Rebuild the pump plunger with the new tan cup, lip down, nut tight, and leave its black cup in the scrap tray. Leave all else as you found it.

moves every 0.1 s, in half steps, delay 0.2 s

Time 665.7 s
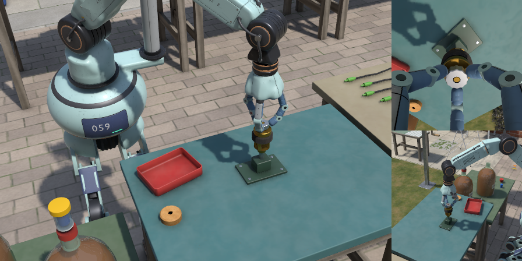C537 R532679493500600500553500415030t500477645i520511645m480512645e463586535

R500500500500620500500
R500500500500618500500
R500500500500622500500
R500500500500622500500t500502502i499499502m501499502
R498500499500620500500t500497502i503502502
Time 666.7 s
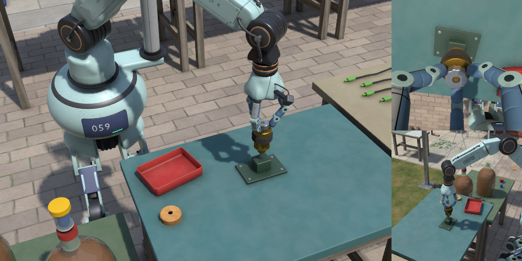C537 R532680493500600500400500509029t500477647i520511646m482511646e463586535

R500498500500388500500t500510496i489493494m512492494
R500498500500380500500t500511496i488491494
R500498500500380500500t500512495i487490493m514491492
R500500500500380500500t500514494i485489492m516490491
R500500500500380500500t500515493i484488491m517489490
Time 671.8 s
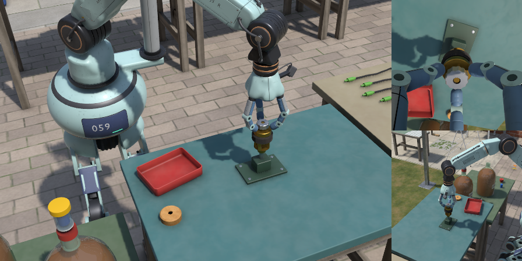C537 R532680493500600500500500400038t500473646i523513646m477513646e463586535

R500500500500620500500t500504500i497498500m503498500
R500500500500620500500
R500500500500620500500t500504500i497498500m503498500
R500500500500618500500t500504500i497498500m503498500
R500500500500602500500t500499500i497498500m503498500
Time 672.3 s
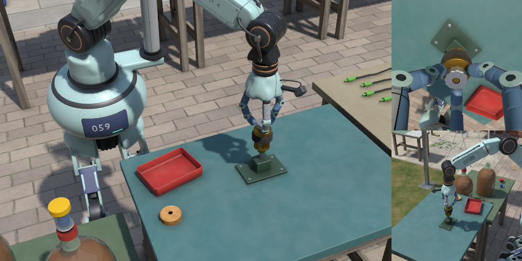C537 R532680493500600500410500457033t500476646i521512646m478512646e463586535

R500500500500520500500t500499500i497498500m504498500
R500500500500432500500t500506498i494497498m506497498
R500500500500388500500t500512495i487493493m513493493
R500500500500382500500t500516493i483489489m518491489
R500498500500380500500i483489490
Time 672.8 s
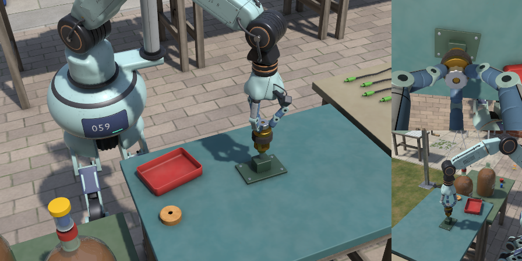C537 R532680493500600500400500495027t500478646i518511647m481510647e463586535

R500498500500380500500t500514494m517491491
R500498500500380500500m517492491
R500498500500380500500
R500498500500380500500
R500498500500380500500
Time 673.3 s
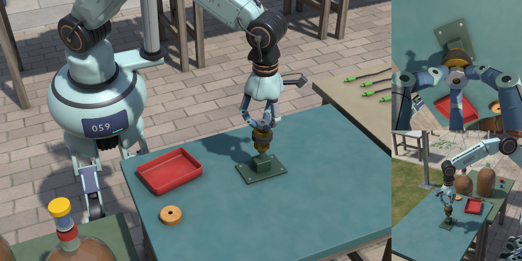C537 R532680493500600500461500408024t500480646i517511646m482509645e463586535

R500498500500378500500
R500498500500378500500
R500498500500380500500
R500498500500382500500
R498498499500378500500
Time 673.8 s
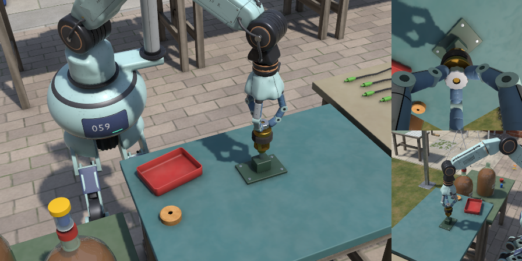C537 R532680493500600500566500425024t500480646i517511646m482509645e463586535

R498498499500378500500
R500498500500380500500
R500498500500380500500
R500498500500378500500
R500498500500380500500
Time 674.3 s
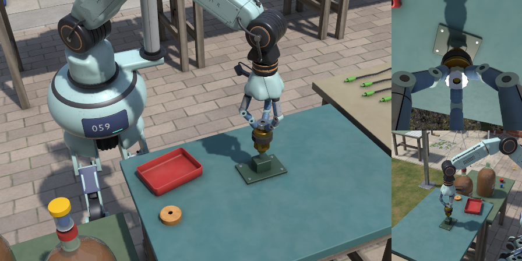C537 R532680493500600500597500525024t500480646i517511646m482510645e463586535

R500498500500380500500
R500496500500380500500
R500496500500378500500
R500496500500380500500
R500494500500380500500
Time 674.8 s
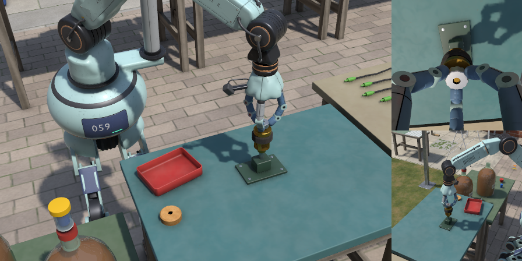C537 R532679493500600500518500598024t500480646i517511646m482510645e463586535

R500494500500388500500
R500494500501430498500
R500494500501474498500
hold
hold
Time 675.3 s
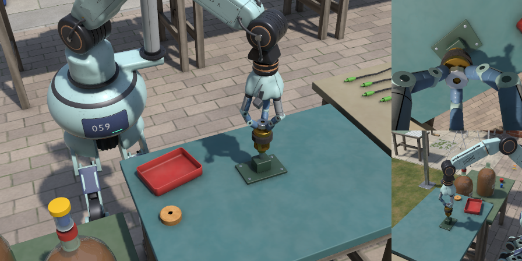C537 R532679493500600500429500571024t500480646i517511646m482510646e463586535

R500498500t500510495i488491493m513494493
R500502500500510500500t500504499i496497498m505498498
R500502500500550500500t500499500i501500500m499500500
R500502500499594502500t500497500i502502500m497501500
R498502499499616502500t500496500i502502500m496501500
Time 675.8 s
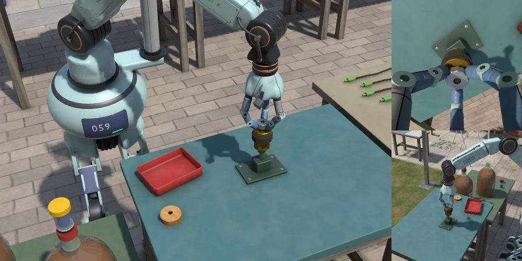C537 R532679493500600500433500574026t500480646i518511646m482511646e463586535

R500502500500620500500
R500500500500620500500t500498500i502501500
R499500502500620500500t500498500m499501500
R500502500500620500500i502501500
R500500500500620500500m499501500
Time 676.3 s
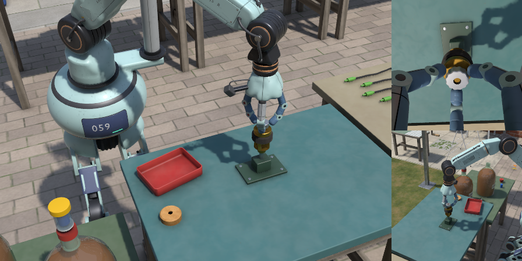C537 R532680493500600500533500594034t500475646i521513646m478512646e463586535

R500500500500620500500t500499500
R500500500500620500500m499500501
R500500500500618500500m499500501
R500500500500620500500
R500500500500620500500
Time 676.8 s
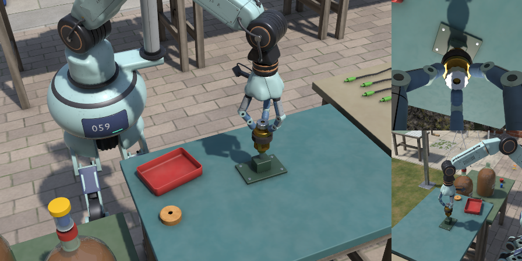C537 R532680493500600500599500511037t500473646i523514646m477513646e463586535

R500500500500618500500
R500500500500620500500
R500500500500622500500
R500500500500618500500
R500500500500620500500
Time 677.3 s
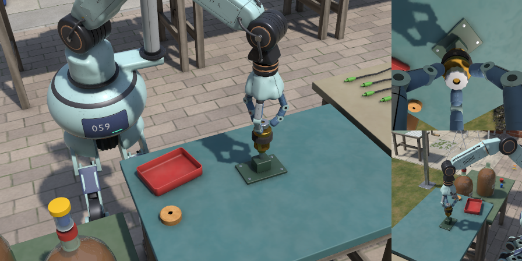C537 R532680493500600500553500415038t500473646i523514646m476513647e463586535

R500500500500622500500
R500500500500620500500
R500500500498622499500
R498500499498620499500t500504501i497497501m505497500
R500500500500618500500
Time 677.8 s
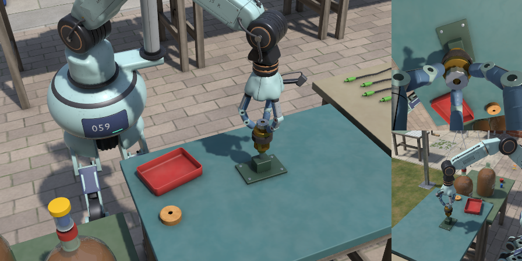C537 R532680493500600500446500416038t500473646i523514646m476513647e463586535

R500500500500622500500t500505500i496497500m505497500
R500500500500620500500t500502499m502499499
R500500500500602500500t500506498i493496497m508496497
R500500500500522500500t500511496i486492493m514492493
R500500500500432500500t500515493i481490489m519488489
